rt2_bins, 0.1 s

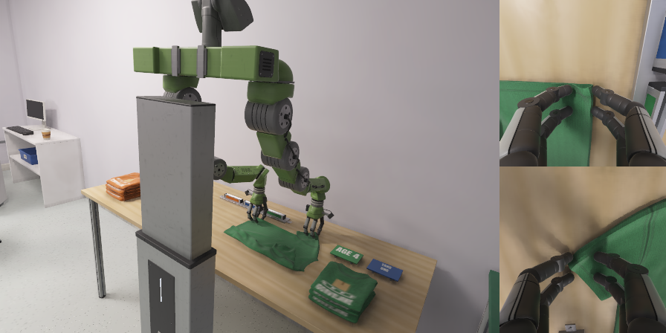R 588 -178 15, -1 0 -100, -100 6 1, 30, tips 19 -22 146, 18 24 146, -18 24 146, -18 -22 147. L 520 115 16, 0 0 -100, 100 -6 0, 28, tips 18 21 146, 18 -24 146, -18 -23 146, -18 22 147. Base. Camera -673 -700 733, 77 57 -29, 61 -79 6

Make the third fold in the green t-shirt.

0 127 128 128 128 128 128 209 128 130 128 128 128 128 128 128 128 128 129 128 127 127 128 128 128 128 213 128 126 128 128 129 127 128 128 128 128 127 128 128 128 128
